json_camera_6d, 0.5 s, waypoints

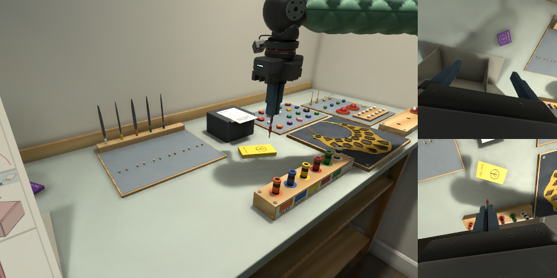R 151 -69 567, 0 89 45, 81 -26 52, 5. L -426 -47 351, 1 90 44, 81 -26 52, 110. Base. Camera 349, -1 -90 -45
{"right": {"position": [0.151, -0.069, 0.567], "rotation": [-0.582, -0.369, 0.724, 0.813, -0.264, 0.519], "gripper": 0.005}, "left": {"position": [-0.426, -0.047, 0.351], "rotation": [-0.584, -0.357, 0.729, 0.812, -0.264, 0.521], "gripper": 0.110}, "base": [0.000, 0.000, 0.000]}

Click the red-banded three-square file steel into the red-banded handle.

{"right": {"position": [0.237, -0.039, 0.510], "rotation": [-0.582, -0.362, 0.728, 0.813, -0.264, 0.518], "gripper": 0.000}, "left": {"position": [-0.425, -0.048, 0.351], "rotation": [-0.583, -0.358, 0.729, 0.812, -0.263, 0.521], "gripper": 0.110}, "base": [0.000, 0.000, 0.000]}
